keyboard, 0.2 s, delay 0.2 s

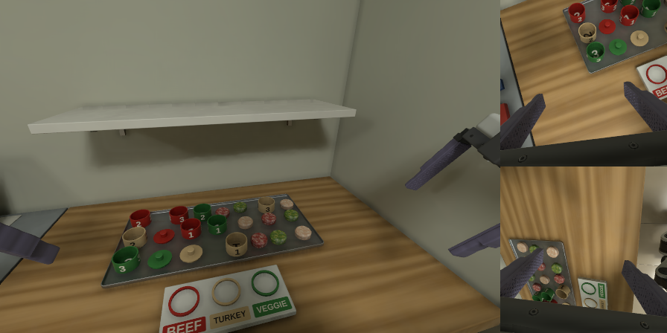R 332 233 315, -28 91 31, -3 31 -95, 128. L -365 243 232, 0 87 50, 100 0 -1, 128. Base. Camera 466, 0 41 91, 100 0 0

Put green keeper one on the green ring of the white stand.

R> a31 f16 w11 i6 q15 l6
